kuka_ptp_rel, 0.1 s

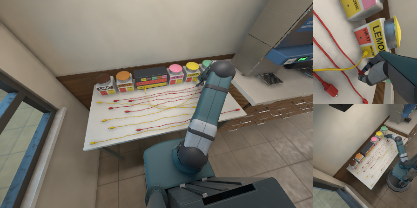R joints 35 51 84 4 -45, 620 -412 41, -7 -47 -88, 100 -1 -8, 0, tips 16 38 124, 16 60 126, 6 44 65. Torso joints 612. Base. Head -12 55. Camera 11 157 733, 56 -12 -82, -21 -98 0

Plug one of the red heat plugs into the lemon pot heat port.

PTP_REL {A1 -0.65, A2 -1.79, A3 1.15, A4 1.95, A5 -5.69}
SET_thumb({thumb_x -0.5, thumb_y -3.0, thumb_z 1.5})
SET_index({index_x -0.6, index_y 2.6, index_z 1.5})
SET_middle({middle_x 0.0, middle_y 1.0, middle_z -0.6})
